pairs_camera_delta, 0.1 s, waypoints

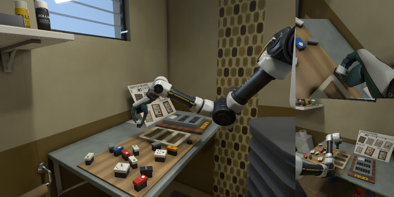R -44 115 915, -2 98 21, -96 -8 28, 17, tips 14 30 124, 24 62 125, 6 62 125, -10 43 56, -22 42 51. Base. Camera 393, -4 -98 -18

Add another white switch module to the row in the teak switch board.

position x=+14 y=-1 z=+7 rotation rx=-1.2 ry=-9.1 rz=-1.4 grip=-14 thumb thumb_x=+2 thumb_y=+21 thumb_z=-7 index index_x=-2 index_y=-10 index_z=-3 middle middle_x=-1 middle_y=-9 middle_z=-4 ring ring_x=+0 ring_y=-1 ring_z=+1 little little_x=+1 little_y=-1 little_z=+1
